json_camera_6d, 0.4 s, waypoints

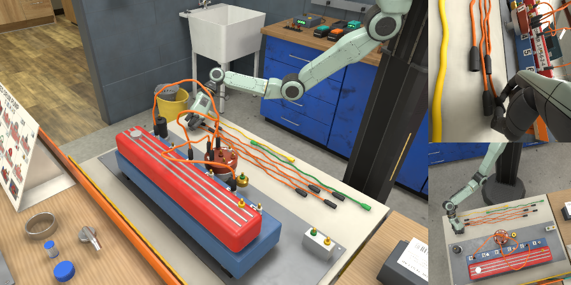R -110 -75 1481, -55 64 54, -11 58 -80, 4, tips 23 39 128, 24 71 130, 8 54 77, -14 51 69. Base. Camera 1618, -1 -81 -59
{"arm": {"position": [-0.110, -0.075, 1.481], "rotation": [0.827, 0.503, 0.250, -0.112, 0.584, -0.804], "gripper": 0.004, "thumb": [0.023, 0.039, 0.128], "index": [0.024, 0.071, 0.130], "middle": [0.008, 0.054, 0.077], "ring": [-0.014, 0.051, 0.069]}, "base": [0.000, 0.000, 0.000]}

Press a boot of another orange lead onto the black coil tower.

{"arm": {"position": [-0.110, -0.069, 1.485], "rotation": [0.828, 0.503, 0.249, -0.113, 0.584, -0.804], "gripper": 0.006, "thumb": [0.022, 0.038, 0.128], "index": [0.024, 0.073, 0.130], "middle": [0.008, 0.053, 0.078], "ring": [-0.014, 0.049, 0.070]}, "base": [0.000, 0.000, 0.000]}
